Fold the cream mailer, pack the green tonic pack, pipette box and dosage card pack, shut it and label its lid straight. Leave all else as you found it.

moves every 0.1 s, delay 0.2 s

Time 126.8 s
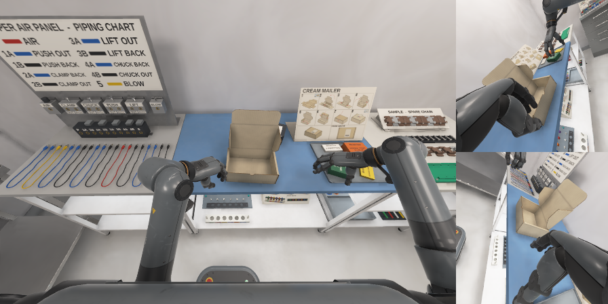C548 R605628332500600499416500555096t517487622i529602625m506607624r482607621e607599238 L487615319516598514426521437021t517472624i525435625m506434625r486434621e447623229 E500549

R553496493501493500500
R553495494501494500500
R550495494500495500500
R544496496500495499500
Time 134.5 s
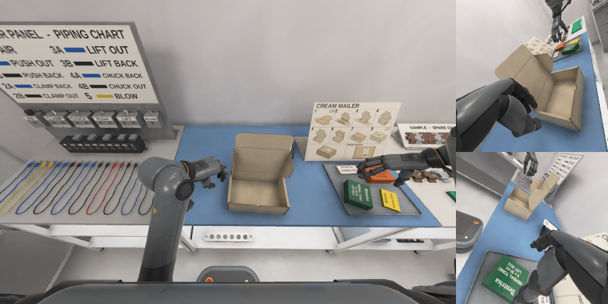C548 R641624328500600500409500542096t517487622i529602625m506607624r482607621e615585249 L488615319516598514425521437021t517472624i525435625m506434625r486434621e447623229 E500549

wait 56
R499515499500502500500
R497532498501503499500
R496541496500500499500
R496541495500498500500
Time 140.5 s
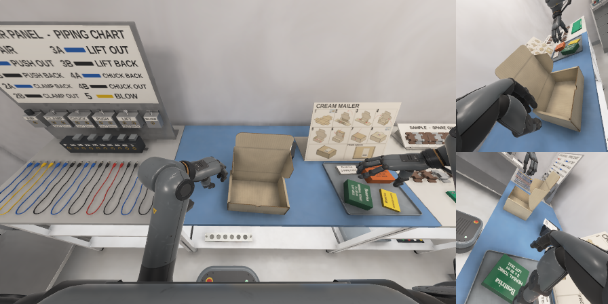C548 R641627327500600500410500543096t517487622i529602625m506607624r482607621e615586249 L488615319516598514426521437021t517472624i525435625m506434625r486434621e447623229 E500549

R497530497500498500500
R499518498
R499506500
hold
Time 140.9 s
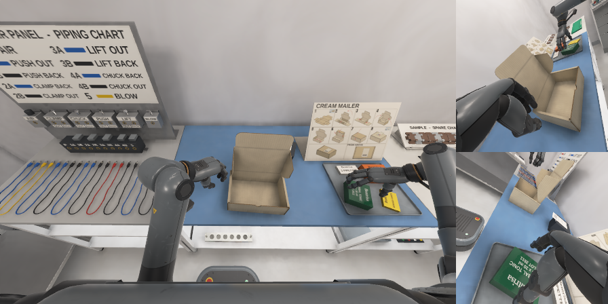C548 R640643326500600500409500542096t517487622i529602625m506607624r482607621e612591248 L487615319516598514425521437021t517472624i525435625m506434625r486434621e447623229 E500549

hold
hold
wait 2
R500499499
R500498498
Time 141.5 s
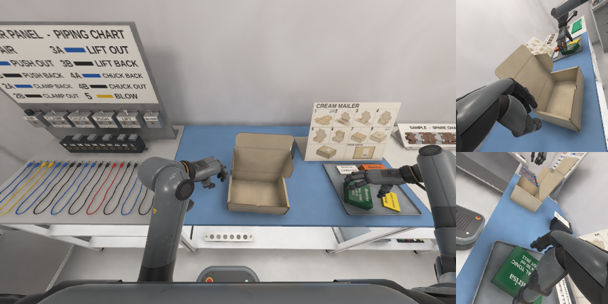C548 R640645326500600500409500542096t517487622i529602625m506607624r482607621e611592248 L488615319516598514425521437021t517472624i525435625m506434625r486434621e447623229 E500549

hold
hold
R500500500
hold
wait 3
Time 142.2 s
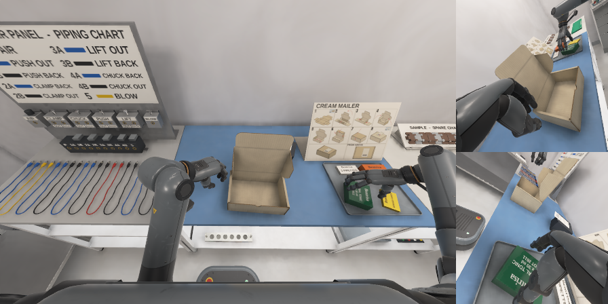C548 R640645325500600500409500542096t517487622i529602625m506607624r482607621e611592248 L488615319516598514425521437021t517472624i525435625m506434625r486434621e447623229 E500549

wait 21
R500500501
R499501503
R498503504
R498505502
R500505500
R500505500
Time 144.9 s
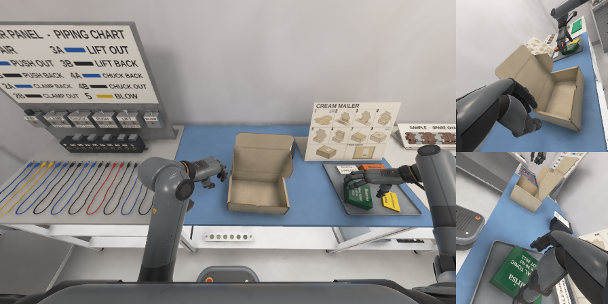C548 R639646327500600500409500542096t517487622i529602625m506607624r482607621e611592249 L488615319516598514426521437021t517472624i525435625m506434625r486434621e447623229 E500549

R500505500
R500505500
R500505500
R500505500
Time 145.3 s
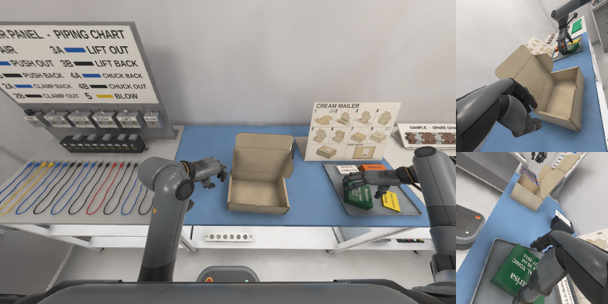C548 R639648327500600500409500542096t517487622i529602625m506607624r482607621e611592250 L488615319516598514425521437021t517472624i525435625m506434625r486434621e447623229 E500549

R499505500
R499506500
R500506499
R500505500
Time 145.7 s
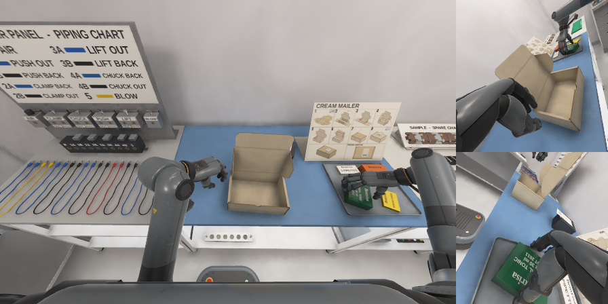C548 R639651327500600500409500542096t517487622i529602625m506607624r482607621e610593250 L488615319516598514425521437021t517472624i525435625m506434625r486434621e447623229 E500549

R500505500
R500506500
R500505499
R500503500
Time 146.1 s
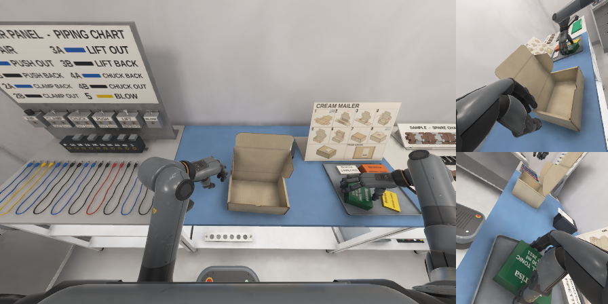C548 R639653327500600500409500542096t517487622i529602625m506607624r482607621e610593251 L488615319516598514426521437021t517472624i525435625m506434625r486434621e447623229 E500549

hold
hold
Rt500506502i500499500m500497500r500497500
Ri500497500m500495500r501494500
Ri500502499m500495500
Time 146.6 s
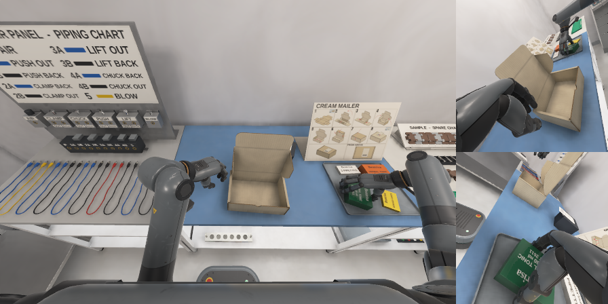C548 R639654327500600500409500542096t517487622i529602625m506607624r482607621e610593251 L488615319516598514425521437021t517472624i525435625m506434625r486434621e447623229 E500549

Rt500499500m500494500r500495500
R500500499500500501500m500494500r500495500
Rm500495500r501494500
R500500500m500495500r501495500
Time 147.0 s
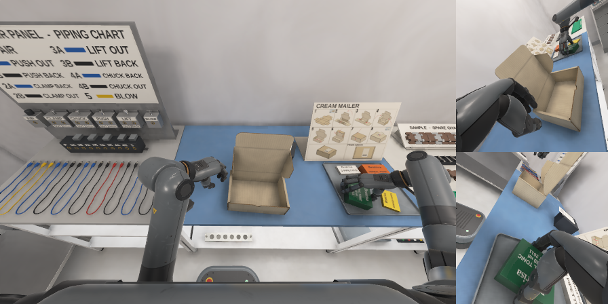C548 R639654327500600500409500542096t516488622i529601625m506601624r483601621e610593251 L488615319516598514426521437021t517472624i525435625m506434625r486434621e447623229 E500549

Rm500495500r501494500
Rm500495500r501494500
Rm500495500r500495500
Ri500502499m500500501r500500501
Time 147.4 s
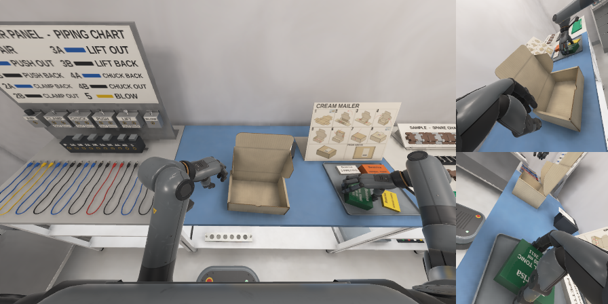C548 R639654327500600500409500542094t516486622i528600625m506594624r483594621e610593251 L488615319516598514425521437021t517472624i525435625m506434625r486434621e447623229 E500549

Rt500507502i501500500m500500501r500501500
Rt500512504i500498501m500499500
Rt500514504i500497501m500496500r500499500
Rt500511503m500496499r500497500
Rt500513503i500493500m500492499
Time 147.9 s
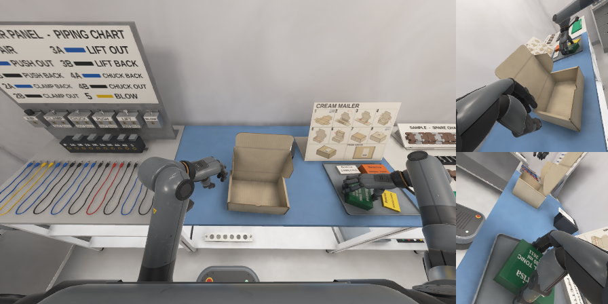C548 R639654327499600500409499542091t517488622i528599626m506593625r483593621e610593252 L488615319516598514425521437021t517472624i525435625m506434625r486434621e447623229 E500549

hold
Ri500496500
Rm500492500r500496500
R500498500
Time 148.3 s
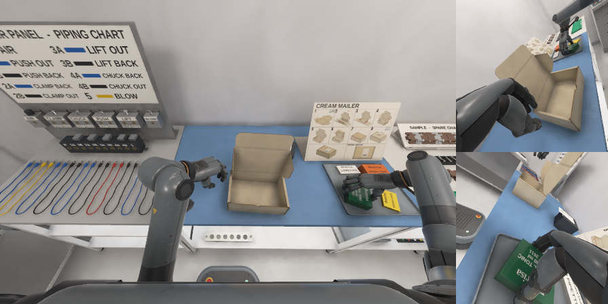C548 R639654327500600500409500542087t517491623i528595626m506593625r483593621e610593252 L488615319516598514425521437021t517472624i525435625m506434625r486434621e447623229 E500549

R500487500
R499475500
R492465497500499500500t498511502
R483461493500498500500
R471464488500497500500
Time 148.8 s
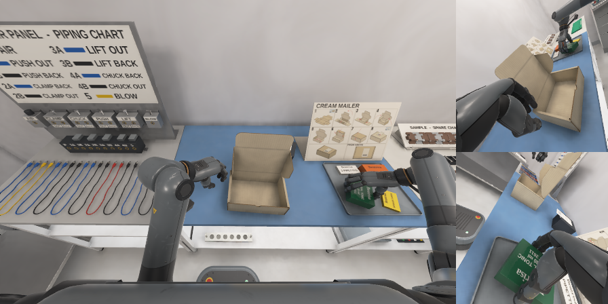C548 R639647326499600500409500541086t517491623i528595626m506593625r483592621e611592248 L487615319516598514425521437021t517472624i525435625m506434625r486434621e447623229 E500549

R460471483500495500500
R452478481499494501500
R449484481499494501500
R448489483499493501500
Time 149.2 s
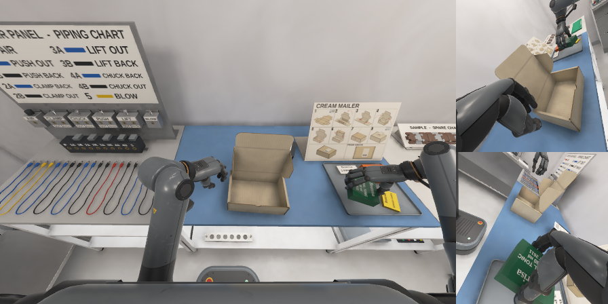C548 R627634322500600500407500537086t516491623i528595626m506592625r483592621e611594238 L487615319516598514425521437021t517472624i525435625m506434625r486434621e447623229 E500549

R448492484498493501500
R447494485498493502500
R445496486498493502500
R446498488497493501500
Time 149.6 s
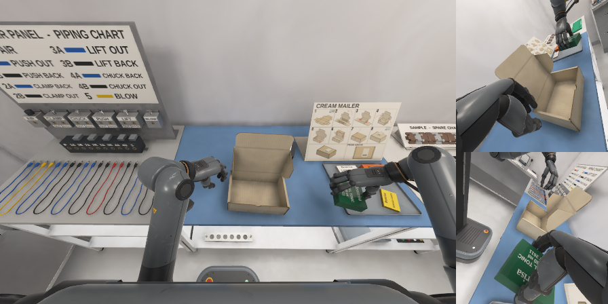C548 R602628313500600498404501526086t516491623i528595626m506592625r483592621e607598226 L488615319516598514425521437021t517472624i525435625m506434625r486434621e447623229 E500549

R445499489497493501500
R445499491497494501500t499509502i501499500
R445500493497496501500
R444500497497498501500
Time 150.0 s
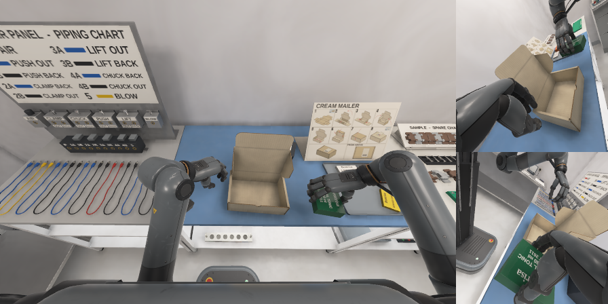C548 R581628308500600495401501517086t516491623i528595626m506592625r483592621e605600224 L488615319516598514425521437021t517472624i525435625m506434625r486434621e447623229 E500549

R445500502497500500500
R445500509497502499500
R447501515498506498500
R452501518500512497500
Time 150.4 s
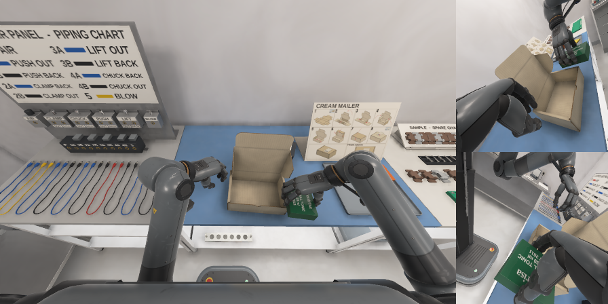C548 R557628307500599489401502514086t516491623i528594626m506592625r483592621e603603229 L488615319516598514425521437021t517472624i525435625m506434625r486434621e447623229 E500549

R459500519501516496500e485512522
R470500516501518496500
R478500514502519496500
R486500511502520497500t498509502i501499500r500496501
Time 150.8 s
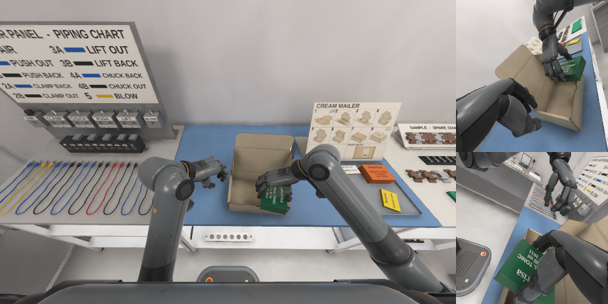C548 R536629313504599487405507529086t516491623i528594626m506592625r483592621e599607241 L488615319516598514426521437021t517472624i525435625m506434625r486434621e447623229 E500549

R490500509502520497500i501499500
R492500507501519497500i501500500
R493500507501519497500t499509502i501500500r500497500
R495500506502519498500i501500500
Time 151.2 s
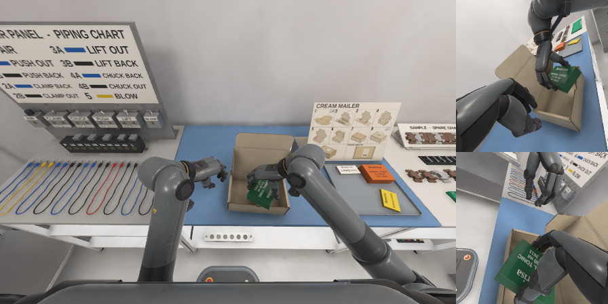C548 R528629319505599487420512559086t515491623i528594626m506592625r483592621e593611244 L488615319516598514425521437021t517472624i525435625m506434625r486434621e447623229 E500549

R497500505502519498500t500509502i501499500
R498500504502519498500i500497501
R498499505502519499500
R499499504502519499500
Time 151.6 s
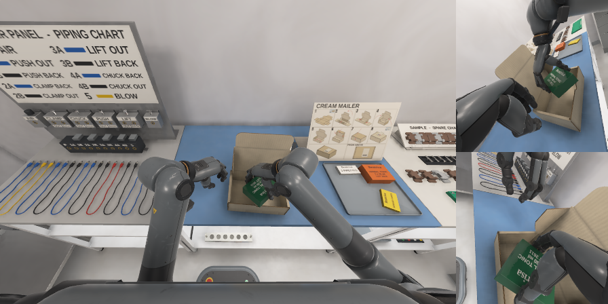C548 R526629322505599488441512580086t516491623i528594626m506592625r483593621e589613243 L488615319516598514425521437021t517472624i525435625m506434625r486434621e447623229 E500549

R500499504502519499500
R500499504503519500500
R501500503504519500500
R501499503504519499500
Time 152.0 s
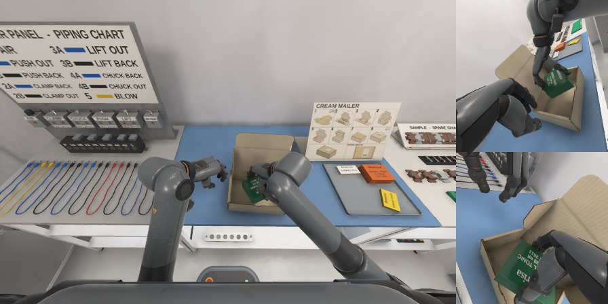C548 R526629324502599490464511593086t516491623i528594626m506592625r483592621e586615243 L488615319516598514425521437021t517472624i525435625m506434625r486434621e447623229 E500549

R501499503504518499500
R502498503505518500500
R502499503505517500500
R501499501503511499500
